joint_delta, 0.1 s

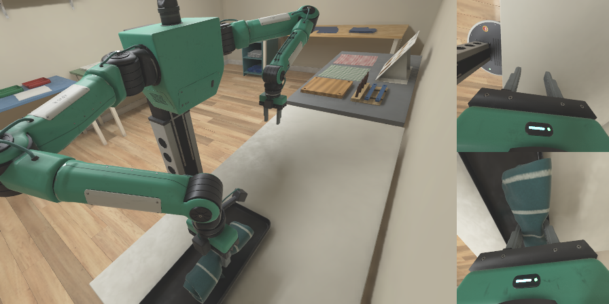R joints 80 67 -95 101 -98 76 -54, 552 -421 94, 1 -1 -100, 100 0 1, 43. L joints 98 52 -124 140 72 -68 0, 353 212 104, 0 -1 -100, 100 2 0, 50. Torso joints 717. Base. Camera 785 -597 618, -53 60 -60, 79 61 -10

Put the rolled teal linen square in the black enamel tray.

R482519494529484481514496 B500500500
